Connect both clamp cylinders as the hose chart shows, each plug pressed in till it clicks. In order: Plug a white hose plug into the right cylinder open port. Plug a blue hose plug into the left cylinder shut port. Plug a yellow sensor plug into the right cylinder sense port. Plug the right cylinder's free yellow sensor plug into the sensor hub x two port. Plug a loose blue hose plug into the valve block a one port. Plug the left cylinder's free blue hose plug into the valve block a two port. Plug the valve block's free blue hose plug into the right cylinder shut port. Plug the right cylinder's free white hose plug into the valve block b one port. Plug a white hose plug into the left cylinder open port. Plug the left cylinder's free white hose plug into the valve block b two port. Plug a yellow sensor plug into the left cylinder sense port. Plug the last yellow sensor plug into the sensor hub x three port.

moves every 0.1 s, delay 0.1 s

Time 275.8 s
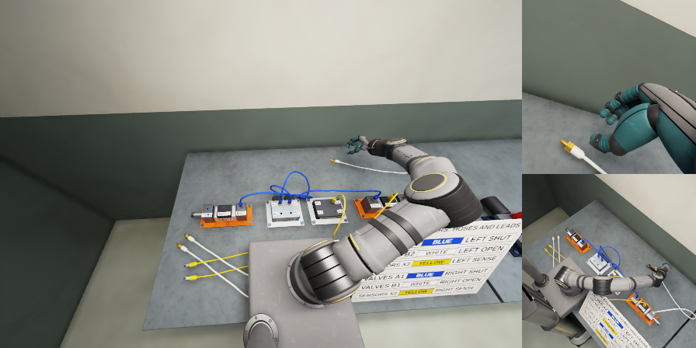C554 R601647392462590522523486596024t513521604i520558605m505557606e588578290

R498520500
hold
hold
hold
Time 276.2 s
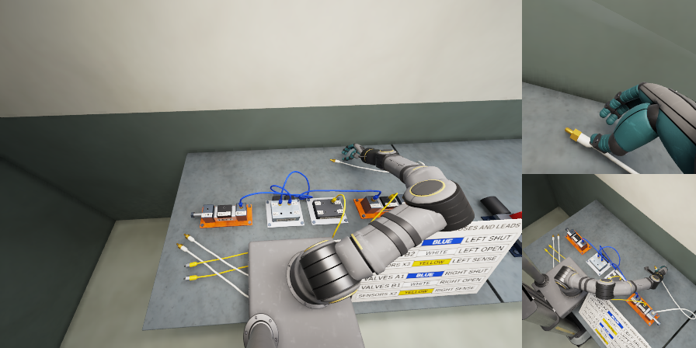C554 R601659392461589525528485595024t513521604i520558605m505557606e591584291

hold
R496506502
R493513505
R490521507500501500500
R489526508
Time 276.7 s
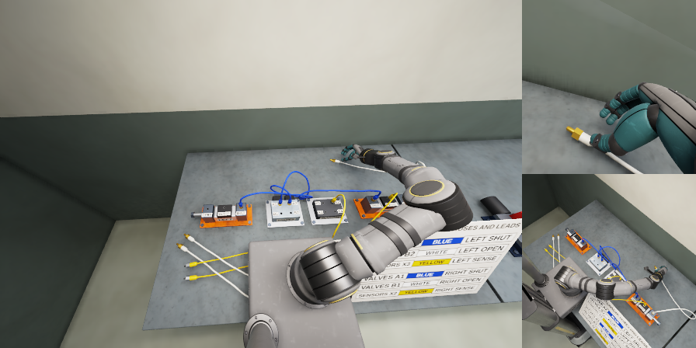C554 R600661393462589525528485595024t513521604i520558605m505557606e591585291

R491526506
R494523504
R496517502
R498512501
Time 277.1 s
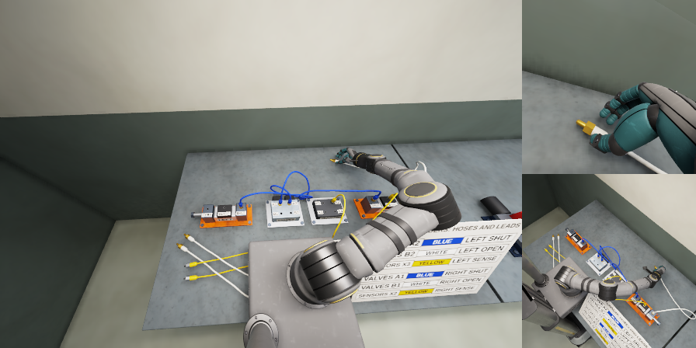C554 R597668394462589526529485595024t513521604i520558605m505557606e593590293

R499507501
hold
hold
Rt498500501
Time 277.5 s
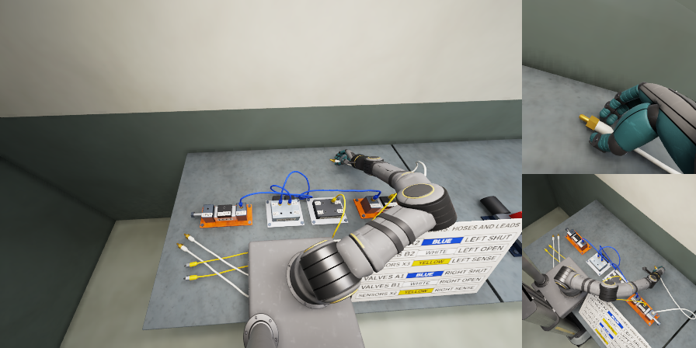C554 R597671395462589526529485595023t514521604i520558605m505557606e593592294

Rt497499501
hold
Rt498504500i500495500m500494500
Rt498505500
Ri500495500m500494500
Rt498504500i500494500m500494500
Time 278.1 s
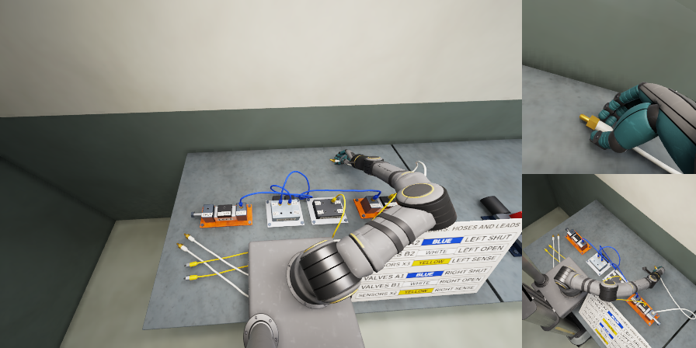C554 R597671395462589525529485595016t515525605i520554605m505553606e593592294

Rt498504500i500495500m500494500
Rt498505500i500494500m500494500
Rt499502499i500498499m500498499
Rt500510496i499495498m500495497
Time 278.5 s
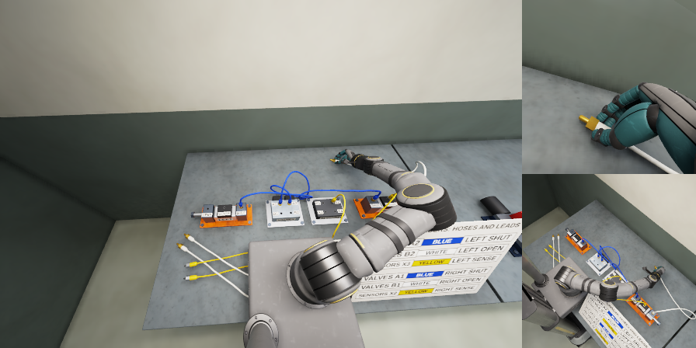C554 R597671395462589526529485594010t514527605i520549606m506550606e593592294

Rt501518493i498491496m499491495
Rt501523490i498489495m499488494
Rt501522491
R499503500
